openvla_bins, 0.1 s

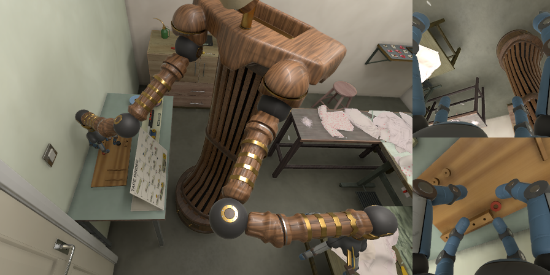R -642 46 1451, 8 56 83, -96 28 -9, 70, tips 0 -44 179, 45 0 179, 0 45 179, -45 0 179. L 449 400 843, -10 60 79, -90 28 -32, 195, tips 0 110 179, 110 0 179, 0 -110 179, -110 0 179. Base. Camera 1339, 10 -60 -79

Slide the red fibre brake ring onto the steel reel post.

128 128 128 128 128 128 91 128 128 128 128 128 128 128 128 128 128 128 128 128 128 128 128 128 128 255 128 128 128 128 128 128 128 128 128 128 128 128 128 128 128
